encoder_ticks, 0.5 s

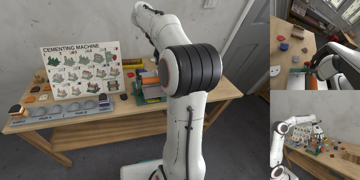R joints -1 19 78 -77 126 72, 583 -117 164, 0 1 -100, -45 -89 -1, 21, tips 21 43 177, 35 86 178, 9 85 178, -14 61 80, -31 60 72. Torso joints 320. Base. Head -10 46. Camera 21 143 588, 69 -12 -72, -17 -99 0
2037,2261,2931,1175,3479,2871,21,21,43,177,35,86,178,9,85,178,-14,61,80,-31,60,72,320,0,0,2048,1937,2569

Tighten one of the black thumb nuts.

2027,2179,2989,1217,3333,2775,39,21,36,177,34,97,178,9,97,178,-14,57,92,-31,57,81,320,0,0,2048,1939,2569
